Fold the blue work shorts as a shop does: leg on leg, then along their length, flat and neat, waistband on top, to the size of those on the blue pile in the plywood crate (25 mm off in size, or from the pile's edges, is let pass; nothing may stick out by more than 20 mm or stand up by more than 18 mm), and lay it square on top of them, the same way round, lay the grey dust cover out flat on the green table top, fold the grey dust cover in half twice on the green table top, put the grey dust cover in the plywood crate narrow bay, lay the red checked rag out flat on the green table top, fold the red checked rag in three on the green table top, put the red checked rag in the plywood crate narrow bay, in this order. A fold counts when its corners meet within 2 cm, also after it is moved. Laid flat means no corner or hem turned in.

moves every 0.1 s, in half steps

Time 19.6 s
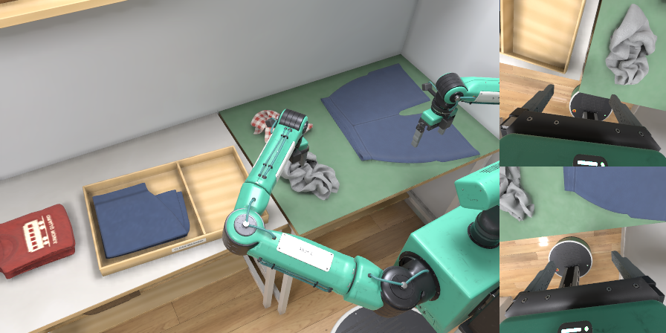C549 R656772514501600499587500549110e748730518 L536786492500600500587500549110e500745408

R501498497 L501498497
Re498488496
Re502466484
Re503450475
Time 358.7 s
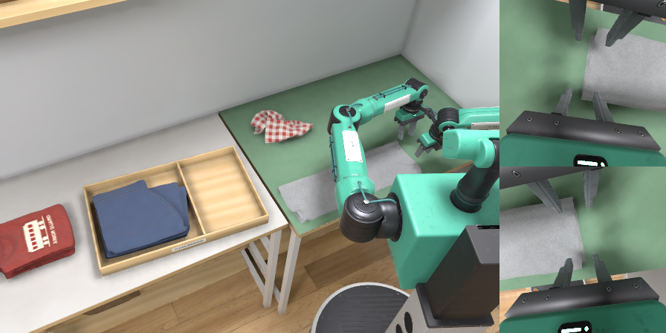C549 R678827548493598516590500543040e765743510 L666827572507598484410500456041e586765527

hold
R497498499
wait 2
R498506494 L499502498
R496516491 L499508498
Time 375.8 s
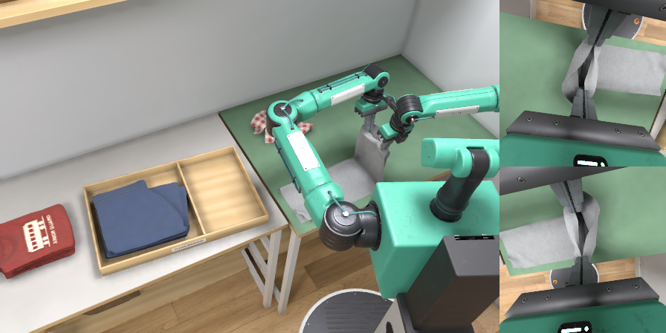C549 R628794526492598516590500543002e720724509 L617795550508598484410500456001e528749512

B474559499
L502500499 B473560499
B474557499
B476553500
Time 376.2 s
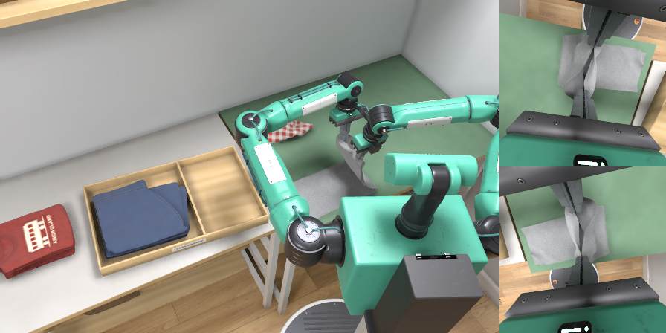C549 R601794513493598516590500543002e696724498 L589795537508598484410500457001e505749500

B479547500
B483538500
B487527500
B492516500
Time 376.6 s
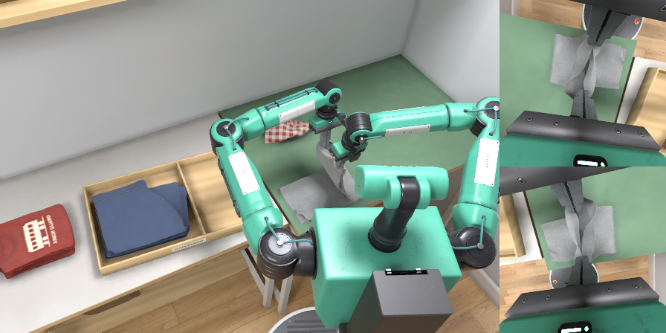C549 R584794505493598516590500543002e680724490 L573795529508598484410501457001e489749493

hold
hold
hold
hold
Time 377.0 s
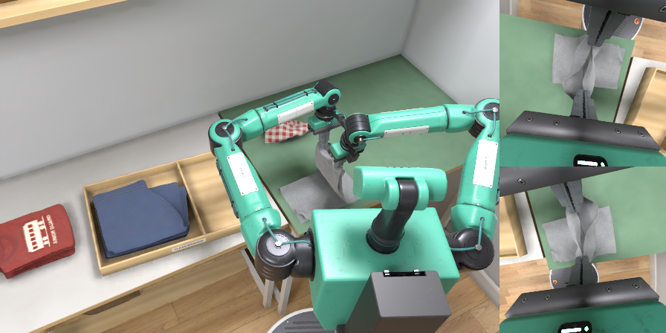C549 R584795505492598516590500543002e678724489 L573795528508598484410500457001e487749492

hold
R498498496
hold
hold
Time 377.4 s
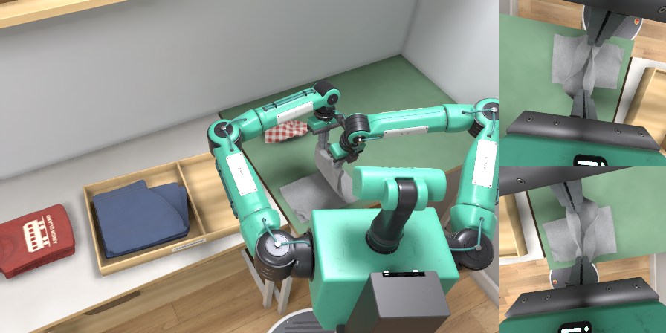C549 R583795505492598516590500543002e678724489 L572795528508598484410500457001e487749492

hold
hold
hold
R493506494 L493506494
R485518491501500497500 L484516492501500497500
